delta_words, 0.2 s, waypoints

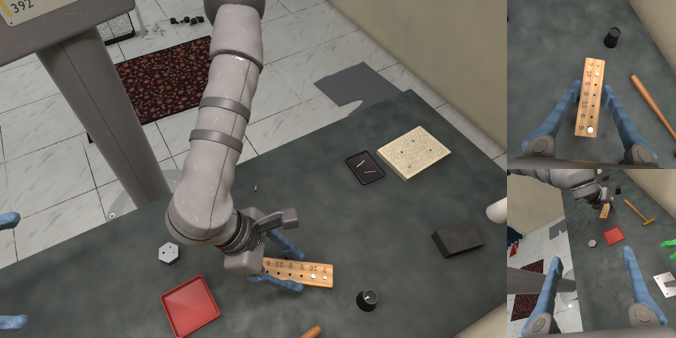R -339 448 155, 69 62 37, 31 21 -93, 124. L 47 643 214, 57 82 -8, -13 0 -99, 41. Camera 667, -3 82 57, 100 4 0

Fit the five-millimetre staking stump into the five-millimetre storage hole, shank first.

R right 0 L up 5 close 5
